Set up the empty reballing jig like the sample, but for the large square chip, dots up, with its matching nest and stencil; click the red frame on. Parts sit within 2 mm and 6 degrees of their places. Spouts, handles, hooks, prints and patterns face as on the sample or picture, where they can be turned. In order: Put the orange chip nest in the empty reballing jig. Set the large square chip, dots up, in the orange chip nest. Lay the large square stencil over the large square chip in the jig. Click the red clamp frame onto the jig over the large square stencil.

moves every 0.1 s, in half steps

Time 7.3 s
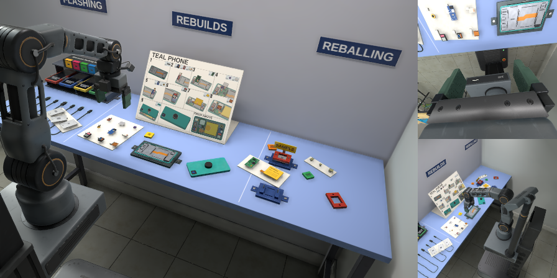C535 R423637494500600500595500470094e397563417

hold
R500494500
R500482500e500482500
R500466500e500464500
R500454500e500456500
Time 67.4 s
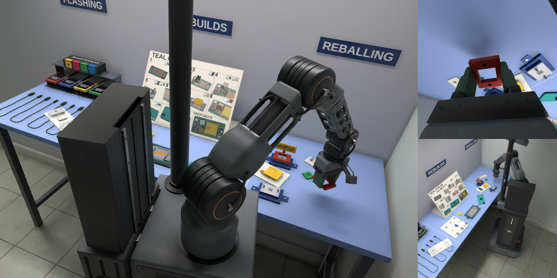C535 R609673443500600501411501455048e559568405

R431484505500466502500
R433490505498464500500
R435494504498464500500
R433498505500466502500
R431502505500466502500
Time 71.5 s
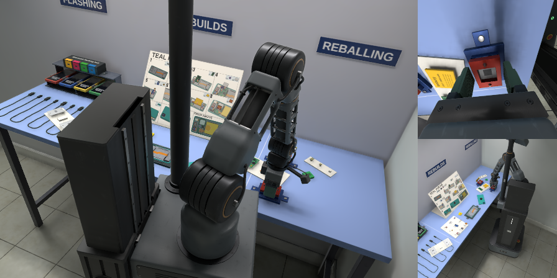C535 R569689446500600500463500407059e545564415

R500472500500500500535
R500446498
R500426498
R500416500
R500420500
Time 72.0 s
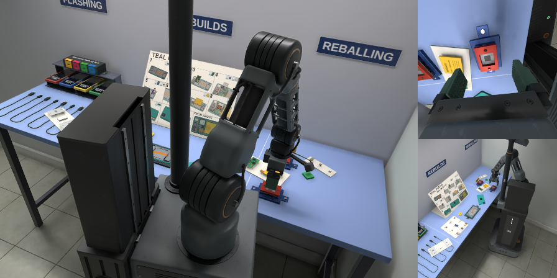C535 R569673446500600501463501407094e538555406

R500440500
R500464500
R500484500
R500494500
R500500500
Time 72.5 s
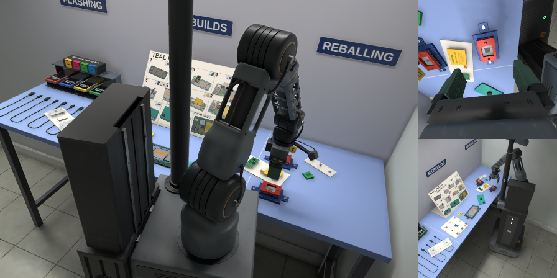C535 R569664446500600500463500407094e534551401

hold
hold
hold
hold
hold
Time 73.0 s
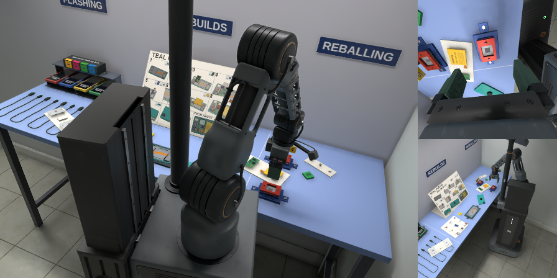C535 R569664446500600500463500407094e534551401

hold
hold
hold
hold
hold
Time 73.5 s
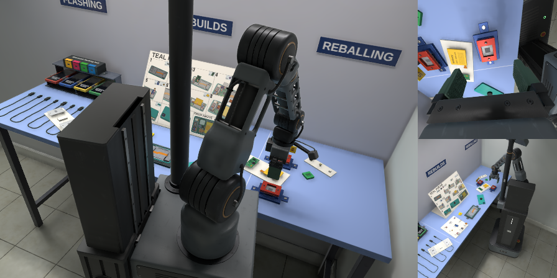C535 R569664446500600500463500407094e534551401

done
